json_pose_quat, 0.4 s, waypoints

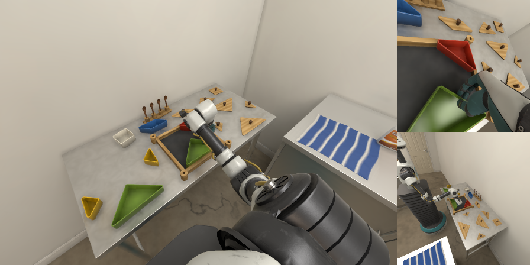R 455 -425 909, -23 22 -95, 64 -70 -32, 6, tips 15 34 124, 24 56 125, 6 56 125, -10 43 56, -22 42 51. Base. Head -40 46. Camera 55 -57 1530, 53 -44 -72, -64 -77 0
{"arm": {"position": [0.455, -0.425, 0.909], "rotation": [0.146, -0.920, -0.356, 0.068], "gripper": 0.006, "thumb": [0.015, 0.034, 0.124], "index": [0.024, 0.056, 0.125], "middle": [0.006, 0.056, 0.125], "ring": [-0.010, 0.043, 0.056], "little": [-0.022, 0.042, 0.051]}, "base": [0.000, 0.000, 0.000], "head": [-0.698, 0.803]}

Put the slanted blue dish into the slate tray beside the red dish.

{"arm": {"position": [0.488, -0.408, 0.944], "rotation": [0.119, -0.904, -0.409, 0.041], "gripper": 0.023, "thumb": [0.015, 0.027, 0.124], "index": [0.024, 0.066, 0.125], "middle": [0.006, 0.067, 0.125], "ring": [-0.010, 0.041, 0.062], "little": [-0.022, 0.040, 0.056]}}
